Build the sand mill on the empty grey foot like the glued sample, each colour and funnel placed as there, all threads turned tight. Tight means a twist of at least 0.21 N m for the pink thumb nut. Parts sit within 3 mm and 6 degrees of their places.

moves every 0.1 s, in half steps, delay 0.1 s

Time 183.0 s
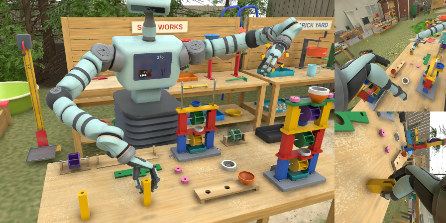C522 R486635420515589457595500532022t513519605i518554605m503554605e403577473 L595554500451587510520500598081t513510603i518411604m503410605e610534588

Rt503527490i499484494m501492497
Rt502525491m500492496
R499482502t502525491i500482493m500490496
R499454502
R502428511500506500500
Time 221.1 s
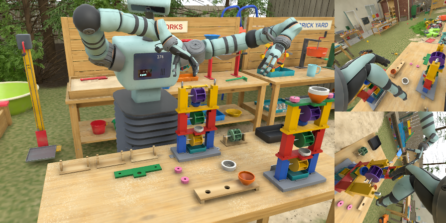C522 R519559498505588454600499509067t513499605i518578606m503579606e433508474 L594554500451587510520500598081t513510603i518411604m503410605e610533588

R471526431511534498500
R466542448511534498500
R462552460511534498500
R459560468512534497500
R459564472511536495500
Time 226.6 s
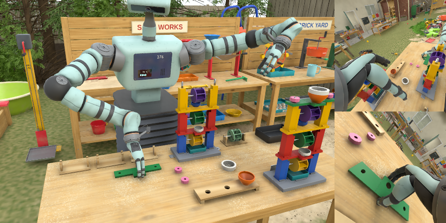C522 R476647461501600498531498405056t512500604i518569606m503569605e405566469 L595554500451587510520500598081t513510603i518411604m503410605e610534588

Ri500495500m500495500
Ri500500501m500495500
Rt500506501i500499500m500499500
Rt501512501i500496500m500499500
Rt501517500i500493499m500497499
Rt501517500i500492499m500495499
Rt501517500i500491499
Rm500495499
R497490500
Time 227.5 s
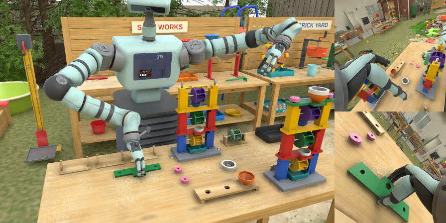C522 R476647461501600498531498405052t512501604i518565605m503566605e405566469 L595554500451587510520500598081t513510603i518411604m503410605e610534588

R499462502
R508430503e499458492
R520408510e511444488
R529400514e521442488
R538402516e528444489
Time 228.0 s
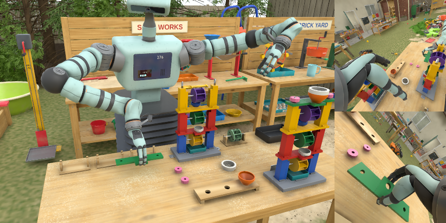C522 R480628463501600497531497405051t513502604i518565606m503566605e406554467 L594554500451587510520500598081t513510603i518411604m503410605e610533588

R541404515e535444489
R541404515e539440491
R541404515
R541404515
R540404517
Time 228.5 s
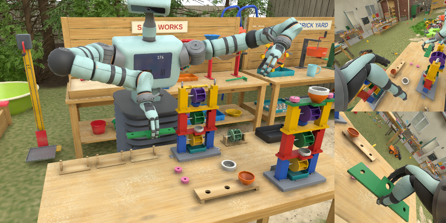C522 R490605466501600498531497405051t513502604i518565606m503566605e414541465 L595554500451587510520500598081t513510603i518411604m503410605e610534588

R540404517
R541404515
R541404515
R541404515
R540406517
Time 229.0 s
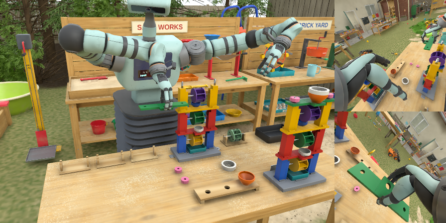C522 R502579470501600498531497405051t513502604i518565606m503566605e424523468 L595554500451587510520500598081t513510603i518411604m503410605e610534588

R543408522
R550414530502500501500
R559428541
R564444552
R567464564
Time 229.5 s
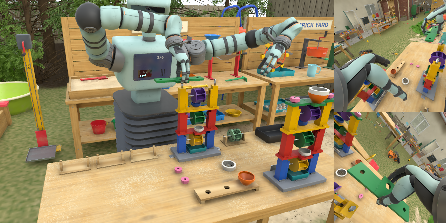C522 R517557479500600499531499405051t513502604i518565606m503566605e437507476 L595554500451587510520500598081t513510603i518411604m503410605e610534588

R567486571501500498500
R561508569e580496534
R552524561501502498500e574510527
R536528546
R515524523
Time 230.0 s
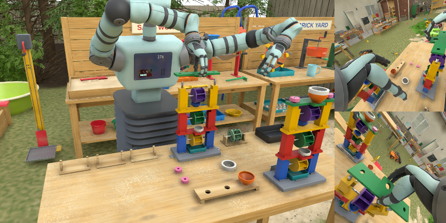C522 R535558496500600499530500405051t513502604i518565606m503566605e459502486 L595554500451587510520500598081t513510603i518411604m503410605e610533588

R501514508
R496506502
hold
hold
hold
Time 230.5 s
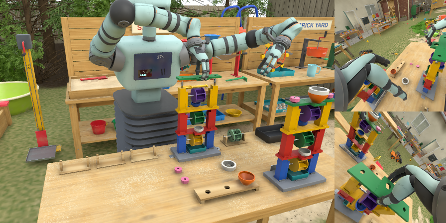C522 R536561498500600500530499405051t513502604i518565606m503566605e462503488 L594554500451587510520500598081t513510603i518411604m503410605e610533588

hold
hold
hold
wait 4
R496500499500498497500
R494504498498496496500
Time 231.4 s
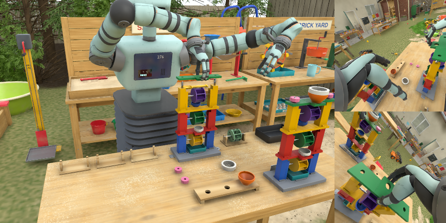C522 R536561498501600500530499405051t513502604i518565606m503566605e462503488 L595554500451587510520500598081t513510603i518411604m503410605e610533588

R496504499
R497504500
R497508500
R497510500
R497506500
